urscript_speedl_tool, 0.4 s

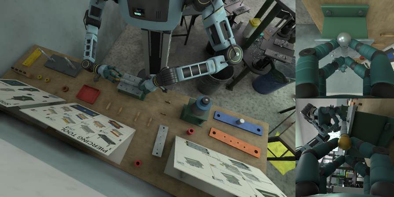R -199 681 456, 92 0 -39, -6 99 -14, 12, tips 18 -14 131, 19 14 131, -19 6 128, -19 -5 128. L -54 660 376, -59 77 25, -39 0 -92, 12, tips 18 13 130, 19 -15 131, -19 -6 128, -19 6 128. Base. Camera 1558, -3 91 41, 100 4 0

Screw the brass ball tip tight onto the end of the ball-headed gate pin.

speedl(in_tool([0.017, -0.036, 0.000, 0.00, 0.00, 2.15]), a=5) # right
rq_move(255) # right
set_thumb([0.000, 0.000, 0.000]) # right
set_index([0.000, 0.000, 0.000]) # right
set_middle([0.000, 0.000, 0.000]) # right
set_ring([0.000, 0.000, 0.000]) # right
speedl(in_tool([0.000, 0.000, 0.000, 0.00, 0.00, 0.00]), a=5) # left
rq_move(255) # left
set_thumb([0.000, 0.000, 0.000]) # left
set_index([0.000, 0.000, 0.000]) # left
set_middle([0.000, 0.000, 0.000]) # left
set_ring([0.000, 0.000, 0.000]) # left
set_base([0.000, 0.000, 0.000])
